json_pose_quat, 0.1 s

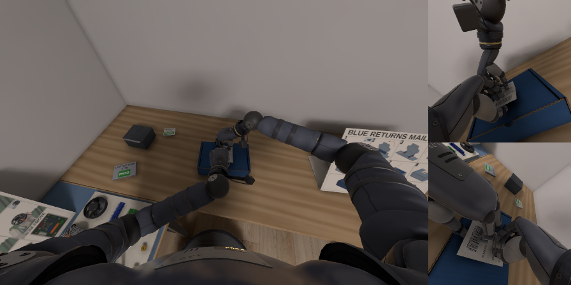R 529 -55 93, 0 -4 -100, 29 96 -4, 15, tips 15 32 125, 21 61 126, 4 62 126, -12 61 122, -28 64 109. L 460 -51 104, 41 -10 -91, -91 2 -42, 18, tips 16 -30 124, 21 -63 125, 4 -63 125, -13 -64 122, -28 -66 109. Base. Head -1 52. Camera 122 -2 663, 61 -1 -79, -1 -100 0
{"right": {"position": [0.529, -0.055, 0.093], "rotation": [0.001, 0.147, 0.989, -0.021], "gripper": 0.015, "thumb": [0.015, 0.032, 0.125], "index": [0.021, 0.061, 0.126], "middle": [0.004, 0.062, 0.126], "ring": [-0.012, 0.061, 0.122], "little": [-0.028, 0.064, 0.109]}, "left": {"position": [0.460, -0.051, 0.104], "rotation": [0.115, -0.677, 0.703, -0.185], "gripper": 0.018, "thumb": [0.016, -0.030, 0.124], "index": [0.021, -0.063, 0.125], "middle": [0.004, -0.063, 0.125], "ring": [-0.013, -0.064, 0.122], "little": [-0.028, -0.066, 0.109]}, "base": [0.000, 0.000, 0.000], "head": [-0.010, 0.911]}

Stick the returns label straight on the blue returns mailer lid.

{"right": {"position": [0.528, -0.056, 0.083], "rotation": [-0.003, 0.147, 0.989, -0.027], "gripper": 0.024, "thumb": [0.015, 0.033, 0.124], "index": [0.021, 0.072, 0.128], "middle": [0.004, 0.068, 0.128]}, "left": {"position": [0.460, -0.051, 0.101], "rotation": [0.070, -0.686, 0.714, -0.123], "thumb": [0.015, -0.030, 0.124], "index": [0.021, -0.063, 0.126], "ring": [-0.012, -0.063, 0.122]}}
